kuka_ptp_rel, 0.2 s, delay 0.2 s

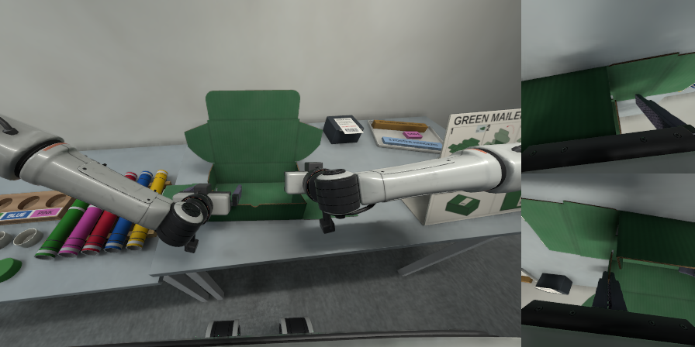R joints 87 40 -105 129 -151 83 -80, 503 -133 69, 75 0 -66, 1 100 0, 3. L joints 103 26 -136 127 -161 73 -53, 498 123 19, 79 -4 -62, 5 100 0, 128. Torso joints 279. Base. Camera 144 -3 468, 68 -2 -73, -3 -100 0

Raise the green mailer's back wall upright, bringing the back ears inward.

R: GRIP(1.4)
L: GRIP(128.0)
